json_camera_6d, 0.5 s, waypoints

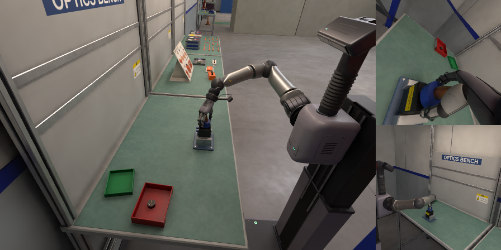R 94 -16 1060, -3 83 56, -64 41 -64, 62, tips 12 2 105, 20 76 105, 5 77 105, -8 33 53. Base. Camera 710, 3 -83 -56
{"arm": {"position": [0.094, -0.016, 1.060], "rotation": [0.764, 0.378, -0.522, -0.644, 0.412, -0.644], "gripper": 0.062, "thumb": [0.012, 0.002, 0.105], "index": [0.020, 0.076, 0.105], "middle": [0.005, 0.077, 0.105], "ring": [-0.008, 0.033, 0.053]}, "base": [0.000, 0.000, 0.000]}

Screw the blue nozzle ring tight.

{"arm": {"position": [0.093, -0.016, 1.062], "rotation": [0.984, 0.121, -0.128, -0.174, 0.553, -0.815], "gripper": 0.063, "thumb": [0.012, 0.001, 0.105], "index": [0.020, 0.076, 0.105], "middle": [0.005, 0.076, 0.105], "ring": [-0.008, 0.034, 0.056]}, "base": [0.000, 0.000, 0.000]}
